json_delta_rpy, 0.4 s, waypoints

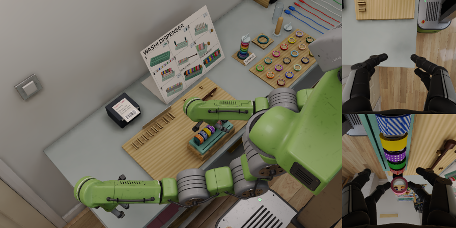R 424 -14 136, 1 -54 -84, 100 1 0, 99, tips 18 -70 146, 18 45 147, -18 27 147, -18 -26 147. L 405 534 215, 9 -24 -97, -100 -1 -9, 49, tips 18 33 146, 18 -33 147, -18 -66 146, -18 46 147. Base. Camera -85 640 1462, 42 -33 -84, -68 -74 -5

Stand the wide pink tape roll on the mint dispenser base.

{"right": {"position": {"x": -3.6, "y": 0.1, "z": -3.8}, "rotation": {"roll": -2.6, "pitch": 0.4, "yaw": 0.2}, "grip": 0.79, "thumb": {"thumb_x": 0.0, "thumb_y": 0.4, "thumb_z": 0.5}, "index": {"index_x": 0.0, "index_y": 0.3, "index_z": 0.0}, "middle": {"middle_x": 0.0, "middle_y": -11.9, "middle_z": -2.9}, "ring": {"ring_x": 0.0, "ring_y": 12.6, "ring_z": -2.9}}, "left": {"position": {"x": 0.0, "y": -0.8, "z": 0.2}, "rotation": {"roll": 0.1, "pitch": 0.0, "yaw": -0.2}, "thumb": {"thumb_x": 0.0, "thumb_y": -0.1, "thumb_z": 0.0}, "index": {"index_x": 0.0, "index_y": -0.6, "index_z": -0.2}, "ring": {"ring_x": 0.0, "ring_y": 1.0, "ring_z": 0.5}}, "base": {"forward": 0.0, "left": 0.1, "turn_left": 0.0}}
